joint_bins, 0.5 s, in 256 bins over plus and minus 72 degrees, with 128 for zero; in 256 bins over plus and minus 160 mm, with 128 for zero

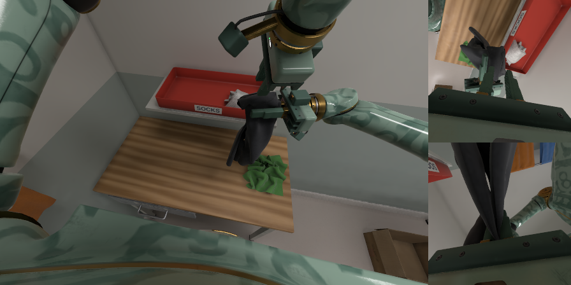R joints 70 43 -84 96 -28 63 65, 398 -25 1278, -27 96 0, -96 -27 0, 5. L joints 113 5 -86 101 -135 125 155, 395 -25 1356, 41 11 -90, 88 23 43, 22. Torso joints 527. Base. Head 11 54. Camera 92 14 1554, 57 12 -81, 20 -98 0

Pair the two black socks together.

124 129 135 125 122 133 104 13 131 132 134 133 131 130 129 59 128 128 128 128 128 128
